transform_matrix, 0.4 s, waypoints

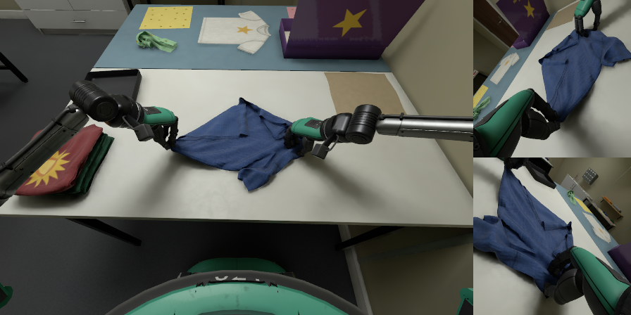R 473 -177 796, 2 1 -100, 77 64 2, 20, tips 15 30 124, 21 66 125, 4 65 125, -13 60 121, -28 62 109. L 454 186 849, -7 6 -100, -79 61 9, 0, tips 16 -38 125, 22 -50 125, 8 -48 126, -13 -47 122, -27 -49 110. Base. Head 0 51. Camera 121 0 1297, 54 0 -84, 0 -100 0
right matrix: -0.637 0.771 0.018 0.473 0.771 0.637 0.015 -0.177 0.000 0.023 -1.000 0.796; gripper: 0.020; thumb: 0.015 0.030 0.124; index: 0.021 0.066 0.125; middle: 0.004 0.065 0.125; ring: -0.013 0.060 0.121; little: -0.028 0.062 0.109
left matrix: -0.615 -0.786 -0.071 0.454 -0.789 0.612 0.060 0.186 -0.004 0.092 -0.996 0.849; gripper: 0.000; thumb: 0.016 -0.038 0.125; index: 0.022 -0.050 0.125; middle: 0.008 -0.048 0.126; ring: -0.013 -0.047 0.122; little: -0.027 -0.049 0.110
base: 0.000 0.000 0.000
head: 0.001 0.892

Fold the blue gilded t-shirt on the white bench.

right matrix: -0.637 0.770 0.016 0.473 0.771 0.637 0.014 -0.177 0.001 0.022 -1.000 0.793; gripper: 0.023; thumb: 0.015 0.028 0.124
left matrix: -0.615 -0.785 -0.080 0.456 -0.789 0.612 0.060 0.193 0.002 0.099 -0.995 0.841; thumb: 0.019 -0.072 0.109; index: 0.018 -0.030 0.117; middle: 0.005 -0.039 0.121; ring: -0.013 -0.048 0.122
head: 0.001 0.891
